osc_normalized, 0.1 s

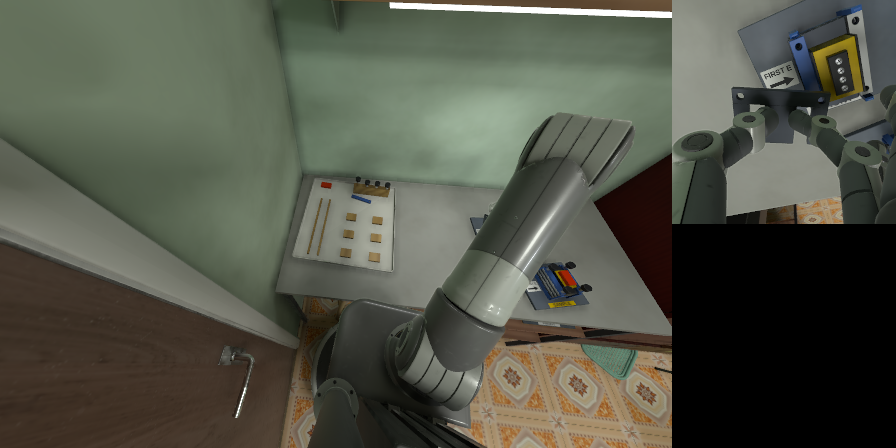R 600 -325 127, -1 1 -100, -21 -98 0, 8, tips 0 -17 176, 30 95 176, 0 14 178, -30 98 175. Base. Camera 7 173 835, 52 13 -85, 24 -97 0

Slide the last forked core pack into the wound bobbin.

[0.031, -0.126, 0.005, 0.004, -0.012, -0.244, 1.00, 0.000, 0.000, 0.000, 0.000, 0.000, 0.000, 0.000, 0.000, 0.000, 0.000, 0.000, 0.000, 0.000, 0.000, 0.000]
